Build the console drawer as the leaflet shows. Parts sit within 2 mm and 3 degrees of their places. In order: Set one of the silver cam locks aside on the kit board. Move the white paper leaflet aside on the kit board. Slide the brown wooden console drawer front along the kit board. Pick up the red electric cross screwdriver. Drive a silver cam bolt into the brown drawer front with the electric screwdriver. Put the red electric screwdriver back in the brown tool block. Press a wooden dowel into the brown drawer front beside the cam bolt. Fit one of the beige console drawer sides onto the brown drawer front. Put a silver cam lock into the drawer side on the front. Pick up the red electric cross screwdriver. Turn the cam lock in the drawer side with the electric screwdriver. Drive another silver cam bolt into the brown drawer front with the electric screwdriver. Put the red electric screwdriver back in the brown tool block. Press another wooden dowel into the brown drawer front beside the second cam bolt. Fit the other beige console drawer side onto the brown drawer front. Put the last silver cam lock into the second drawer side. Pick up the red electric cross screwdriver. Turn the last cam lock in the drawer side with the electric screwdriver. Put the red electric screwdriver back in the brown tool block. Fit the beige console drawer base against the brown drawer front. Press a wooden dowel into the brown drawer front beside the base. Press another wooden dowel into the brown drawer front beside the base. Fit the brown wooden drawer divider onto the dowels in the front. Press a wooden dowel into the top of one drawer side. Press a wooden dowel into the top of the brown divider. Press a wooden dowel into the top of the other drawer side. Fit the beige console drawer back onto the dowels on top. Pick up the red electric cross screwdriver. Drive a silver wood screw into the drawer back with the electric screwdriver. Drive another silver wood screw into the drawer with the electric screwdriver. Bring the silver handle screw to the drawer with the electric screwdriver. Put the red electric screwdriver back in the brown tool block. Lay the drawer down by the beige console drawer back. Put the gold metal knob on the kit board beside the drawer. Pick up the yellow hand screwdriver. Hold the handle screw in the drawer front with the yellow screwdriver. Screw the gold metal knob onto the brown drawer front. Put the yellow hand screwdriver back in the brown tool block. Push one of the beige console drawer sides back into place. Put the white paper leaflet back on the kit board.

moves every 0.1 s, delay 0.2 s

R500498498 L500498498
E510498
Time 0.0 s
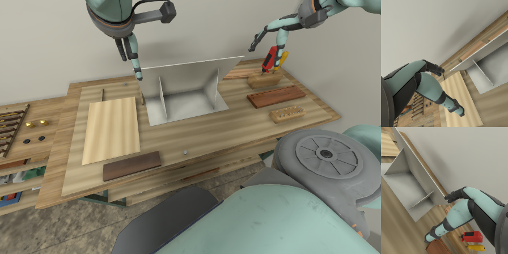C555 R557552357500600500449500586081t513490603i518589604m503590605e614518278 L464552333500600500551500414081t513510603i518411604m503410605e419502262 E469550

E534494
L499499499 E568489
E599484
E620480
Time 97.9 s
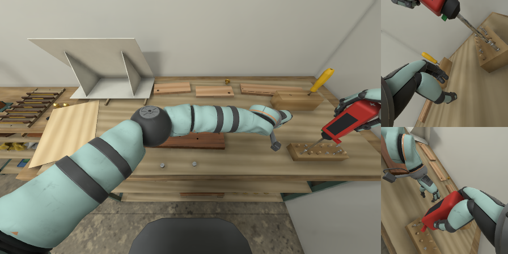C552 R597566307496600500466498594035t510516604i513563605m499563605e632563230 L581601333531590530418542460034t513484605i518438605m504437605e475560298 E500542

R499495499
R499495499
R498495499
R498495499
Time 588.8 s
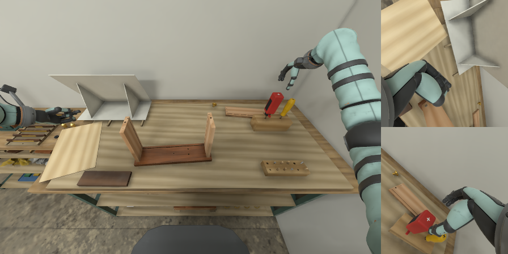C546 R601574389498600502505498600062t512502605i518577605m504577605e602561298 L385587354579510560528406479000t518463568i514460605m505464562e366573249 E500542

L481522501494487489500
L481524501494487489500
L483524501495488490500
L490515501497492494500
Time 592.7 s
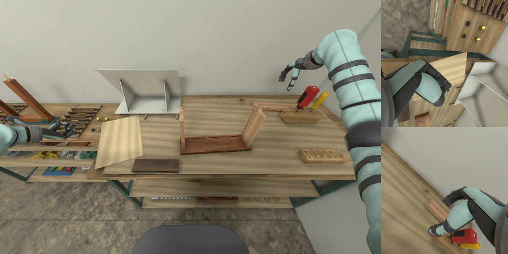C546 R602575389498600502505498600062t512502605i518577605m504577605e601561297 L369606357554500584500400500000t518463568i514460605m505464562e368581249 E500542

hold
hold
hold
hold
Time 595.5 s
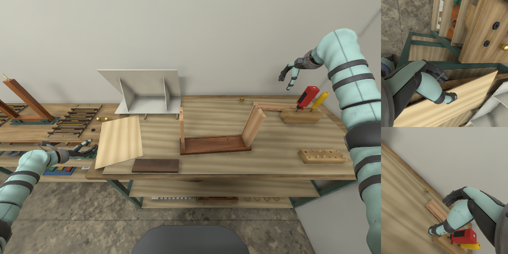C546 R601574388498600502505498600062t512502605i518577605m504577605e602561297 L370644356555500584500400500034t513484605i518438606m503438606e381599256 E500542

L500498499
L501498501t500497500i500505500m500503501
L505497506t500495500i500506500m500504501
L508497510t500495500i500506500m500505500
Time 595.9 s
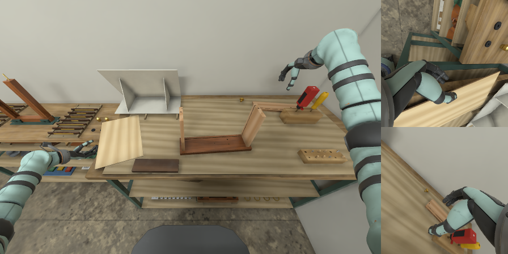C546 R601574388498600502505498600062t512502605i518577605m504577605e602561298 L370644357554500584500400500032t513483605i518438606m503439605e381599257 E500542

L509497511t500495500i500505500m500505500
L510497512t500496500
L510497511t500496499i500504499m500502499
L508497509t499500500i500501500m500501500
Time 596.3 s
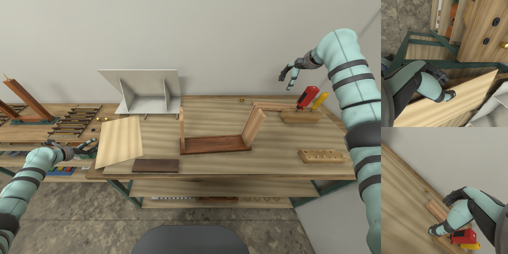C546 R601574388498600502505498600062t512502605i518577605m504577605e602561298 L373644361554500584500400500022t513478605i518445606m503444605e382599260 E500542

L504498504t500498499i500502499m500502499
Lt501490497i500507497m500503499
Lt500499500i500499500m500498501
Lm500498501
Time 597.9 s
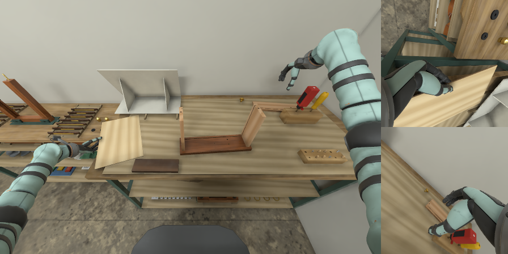C546 R601574388498600502505498600062t512502605i518577605m504577605e602561297 L376644365554500584500400500000t513466604i520455606m503455605e384599263 E500542

Lt504472484i497521489m499511495
Lm500510495
Lt505469481i497522487m502511494
L502496499t503478489i498515492m502508496
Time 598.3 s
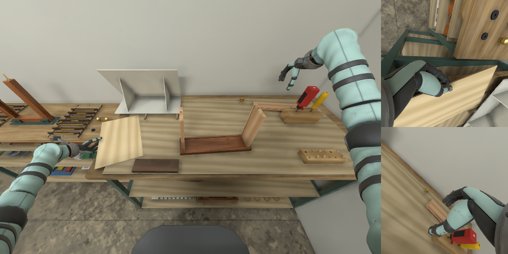C546 R601574388498600502505498600062t512502605i518577605m504577605e602561297 L375644365554501584500400501000t512465604i518456605m502456605e384599263 E500542

L502491497499500503500t501494498i499504498m501502499
L503484496498500507500t501500500i500499500m500499500
L503475494497500511500t500501500i500498500m500498500
L502470492495500514500t500501500i500498500m500498500
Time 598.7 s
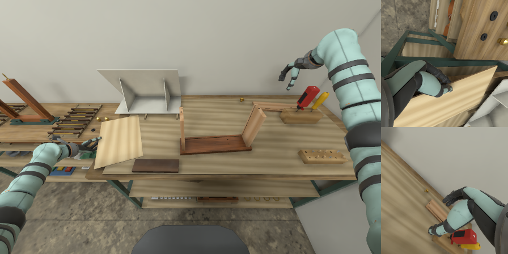C546 R602574388498600502505498600062t512502605i518577605m504577605e602561297 L376642364554503584504400502000t512467604i518456605m501456605e381597260 E500542

L503467492494500516500t500502500i500498500m500498500
L504466493495500516500t500506500i500493500m500493500
L505466495495500516500t500511500i500487499m500487499
L506467498494501516500t500513500i500483498m502483498
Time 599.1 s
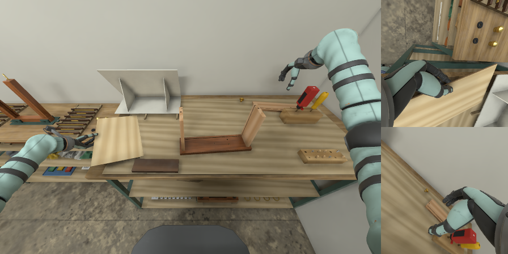C546 R601574388498600502505498600062t512502605i518577605m504577605e602561298 L376632362552519584523403508003t512468604i518453606m501453605e374589255 E500542

L507468500494501517500i499485498m502488499
L509470502494501516500i499493500m502494500e500488512
L509474503495501514500i500501501m503499500e513524514
L511473507497502513500i500504501e539568524
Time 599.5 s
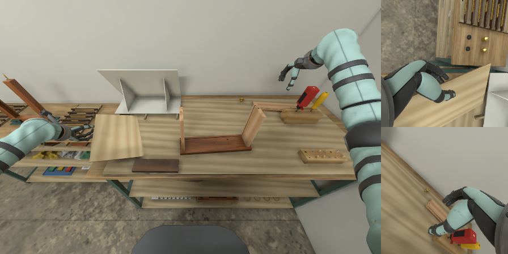C546 R601574388498600502505498600062t512502605i518577605m504577605e602561298 L378619361545538581546413516032t512480605i518436604m502436604e368575255 E500542

L505478502496499512500i500504501m502502500e560580534
L503483497494497513500m500503501e557554536
L508482500494498516500i500501500m499503501e547526535
L511480502494500517500e539512533
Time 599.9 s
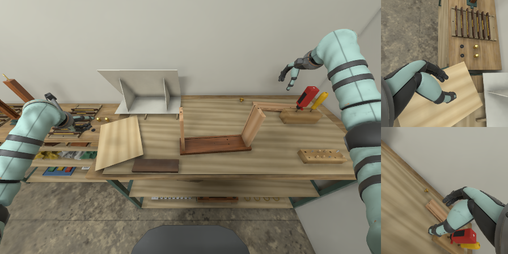C546 R601574389498600502505498600062t512502605i518577605m504577605e602561298 L381608363536552577563425520034t512483604i518437605m505435604e382596265 E500542

L512480502494500517500m499502500e533504529
L513480503494500517500e528499526
L513479503493500516500e525496524
L513480503493500516500e524495522
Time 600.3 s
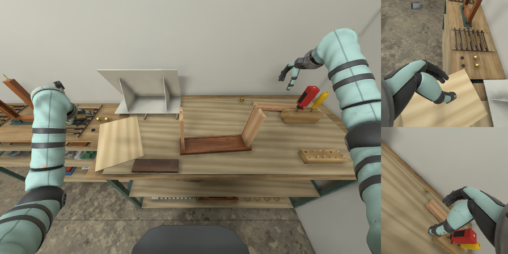C546 R601574388498600502505498600062t512502605i518577605m504577605e602561297 L384600363520566573579446527032t512483604i518438605m504438605e399603278 E500542

L514481504494500517500e522495519
L514482504494500517500e519495515
L513484503494500517500e516495513
L512487503495500516500e513496510
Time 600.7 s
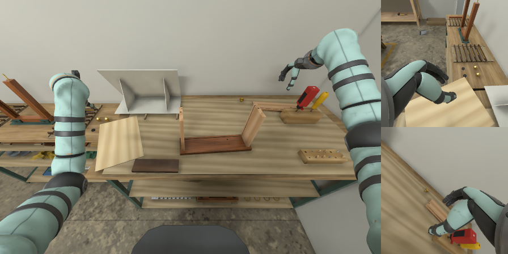C546 R601574388498600502505498600062t512502605i518577605m504577605e602561297 L389592365502575566590470531032t512483604i518438605m504438605e409601287 E500542

L511491502496500513500e510497507
L507494501497500509500e507497504
L503496500498500505500e504498503
L501498500499500502500
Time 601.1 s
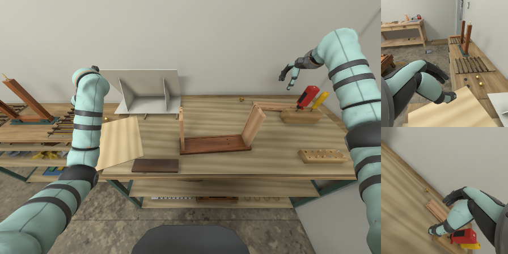C546 R601574388498600502505498600062t512502605i518577605m504577605e602561297 L394586366482579559594496533032t512483604i518438605m504438605e416599292 E500542

hold
hold
hold
hold
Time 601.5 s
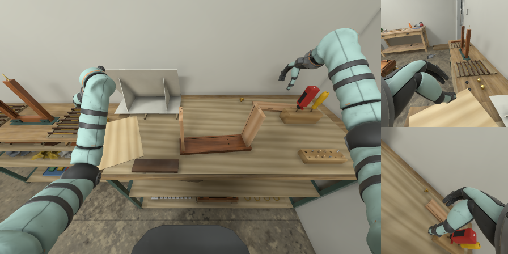C546 R601574388498600502505498600062t512502605i518577605m504577605e602561297 L395586367480579558594500533032t512483604i518438605m504438605e417599292 E500542

hold
L498499498
hold
L499499498
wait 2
L494501496503500493500
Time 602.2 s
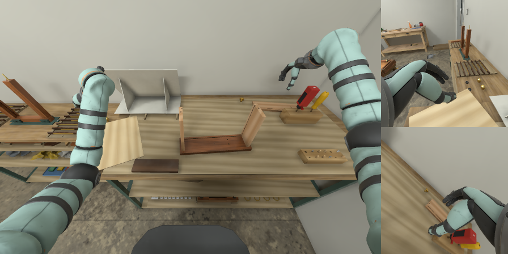C546 R601574388498600502505498600062t512502605i518577605m504577605e602561297 L394586366480579558594500533032t512483604i518438605m504438605e417599292 E500542

L489504494506500486500e507506497
L487505493506500483500e513507499
L487506493506499483500e515505500
L487507493506499483500e515504501
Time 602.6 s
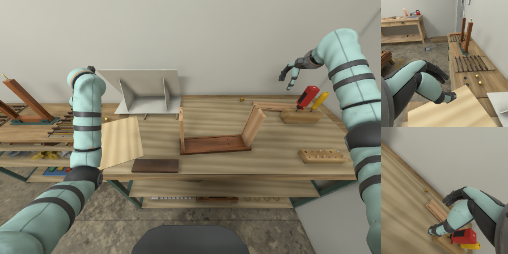C546 R601574388498600502505498600062t512502605i518577605m504577605e602561297 L391587365491578562593485533032t512483604i518438605m504438605e418601291 E500542

L487507493507500483500e516502502
L487509493507499483500e514501503
L487510493506499483500
L487511493506499483500
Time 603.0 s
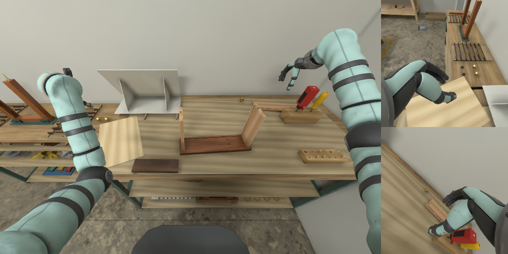C546 R601574388498600502505498600062t512502605i518577605m504577605e602561297 L386591363511570570585457530032t512483604i518438605m504438605e425603292 E500542

L487512493506499483500
L487514493506500483500
L487515493507500483500
L487517492507499483500e494502496
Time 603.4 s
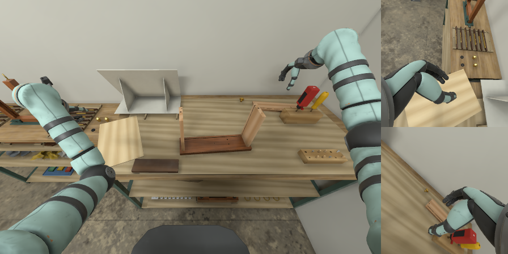C546 R601574388498600502505498600062t512502605i518577605m504577605e602561297 L381596361527558576571434526032t512483604i518438605m504438605e427603292 E500542

L488519492506499483500e492503495
L488521493506500483500
L487522493506500482500
L487524493506499483500
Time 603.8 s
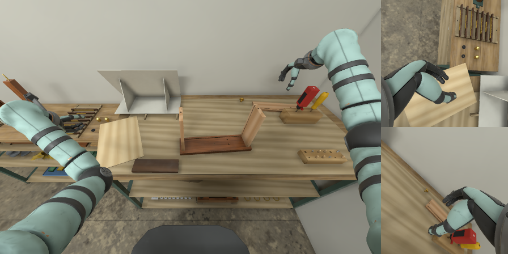C546 R601574388498600502505498600062t512502605i518577605m504577605e602561297 L376605358540541582550415518032t512483604i518438605m504438605e425604291 E500542

L488526493507499483500
L489527493507499483500
L489528493506499483500
L490532494506500483500
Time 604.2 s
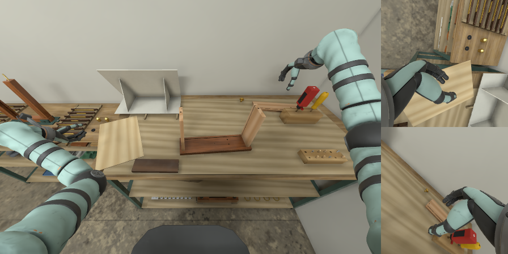C546 R601574388498600502505498600062t512502605i518577605m504577605e602561297 L371616356548520585525404509032t512483604i518438605m504438605e421605289 E500542

L492537495505500485500
L497542497503499491500
L502543499501499497500
L504533500
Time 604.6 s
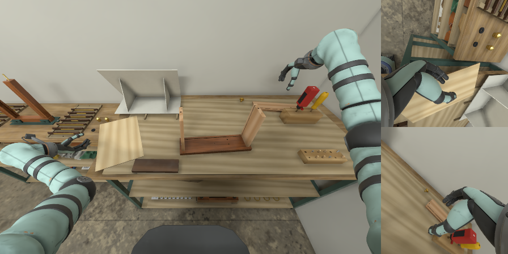C546 R601574388498600502505498600062t512502605i518577605m504577605e602561297 L368633354551500586500400500032t512483604i518438605m504438605e413608283 E500542

L504521499
L503511499
L501502499500500500500
L500498499
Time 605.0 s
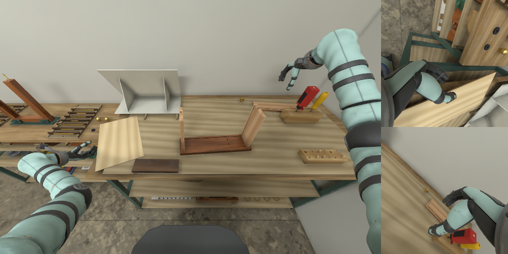C546 R601574388498600502505498600062t512502605i518577605m504577605e602561297 L369644354550500586500400500032t512483604i518438605m504438605e412610280 E500542

hold
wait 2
L501498499
L501497500
hold
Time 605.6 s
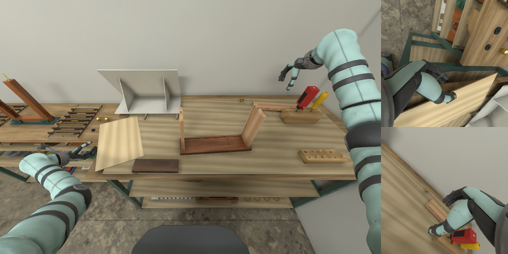C546 R601574388498600502505498600062t512502605i518577605m504577605e602561297 L369645355550500586500400500032t512483604i518438605m504438605e412610279 E500542

hold
hold
L505498503t501495500i500505500m500505500
L509498507
L511498509m500505500
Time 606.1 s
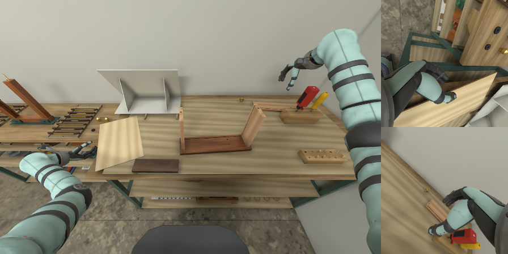C546 R601574388498600502505498600062t512502605i518577605m504577605e602561297 L369644355550500586500400500032t512483604i518438605m504439605e412610280 E500542

L511498510500499500500t500496500i500505500m500505500
L510498509t500496499i500503499m500502499
L508498507t502482495i500512497m500506498
L505498504t500499500i500501500m500501500
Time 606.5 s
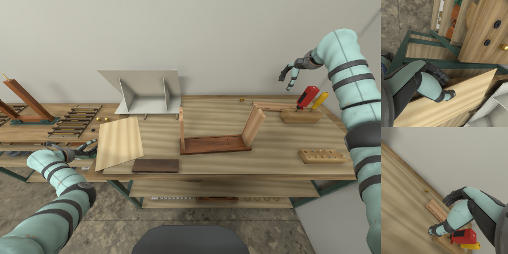C546 R601574388498600502505498600062t512502605i518577605m504577605e602561297 L373644359550500587500400500021t513478604i517444605m504444605e415610281 E500542

L503498501t501488496i500508498m500505499
Lt502479490i499515494m500508497
Lt499506501i500496501m500498501
Lt499512503m500495502
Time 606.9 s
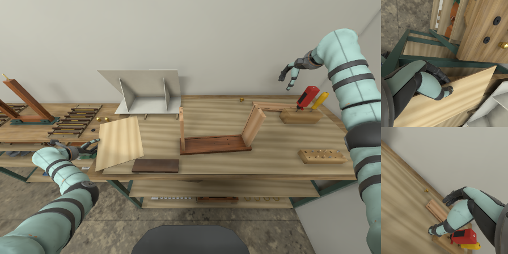C546 R601574388498600502505498600062t512502605i518577605m504577605e602561297 L375644361550500587500400500007t513469603i518450604m504448604e416610282 E500542

Lt500502501i501499500m500498501
Lt502481492i500513495m500505499
Lt505465481i499524489m500510496
Lt505468479i499522488m500511495
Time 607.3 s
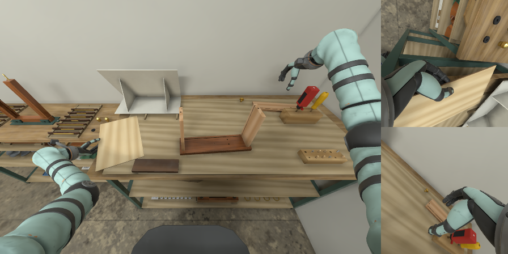C546 R601574388498600502505498600062t512502605i518577605m504577605e602561298 L375644361550500587500400500008t513470603i518450604m504451603e416610282 E500542

Lt503476486i499518491m500508496
Lt502481490i499515493m500506497
Lt503478488i500517492m500508497
Lt504474484i498519490m501509496
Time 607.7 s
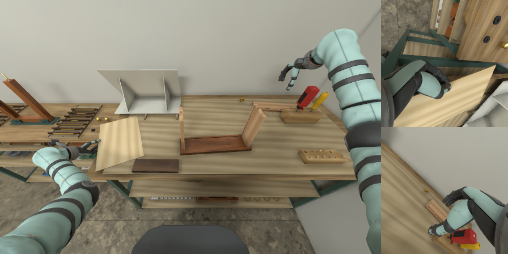C546 R601574388498600502505498600062t512502605i518577605m504577605e602561297 L376644361550500587500400500000t513463601i517454603m503453603e416610282 E500542

Lt504472481i496520488m501509495
Lt505471480i499522487m501510494
Lt505469479i498524486m500512494
L500496499500500501500
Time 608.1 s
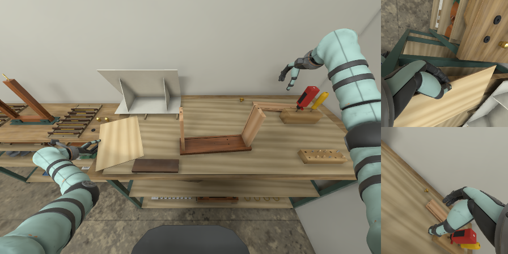C546 R601574388498600502505498600062t512502605i518577605m504577605e602561297 L376644361550500587500400500000t514463601i518454603m505453603e416610282 E500542

L500491498499500504500
L500482497497500508500
L501473497495500513500
L503467497494500516500
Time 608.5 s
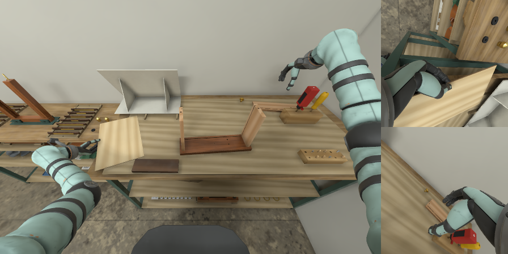C546 R601574388498600502505498600062t512502605i518577605m504577605e602561297 L376642361550504587505400502000t514463601i518454604m506454604e417610282 E500542

L504464496494500517500
L504464497494500517500
L504465500494501516500
L505466501494501516500
